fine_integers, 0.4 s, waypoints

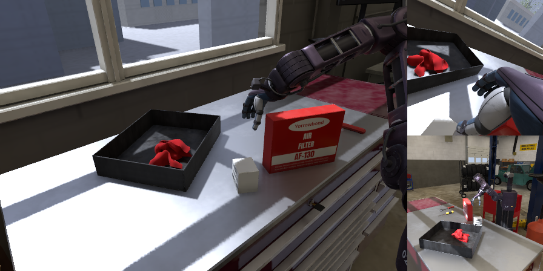R 379 -382 211, 24 2 -97, 33 -94 6, 54, tips 12 6 105, 17 73 106, 3 73 106, -11 74 102, -23 75 92. Camera 425 314 534, 11 -88 -47, -99 -10 -4
37917,-38193,21117,30552,5266,3785,5446,1240,570,10452,1734,7282,10563,341,7269,10552,-1061,7393,10214,-2334,7496,9158

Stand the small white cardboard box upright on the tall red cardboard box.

37967,-37921,20172,30003,7216,3145,8060,1236,-1059,10351,1734,8895,10462,340,9002,10553,-1061,8798,10214,-2344,8635,8652
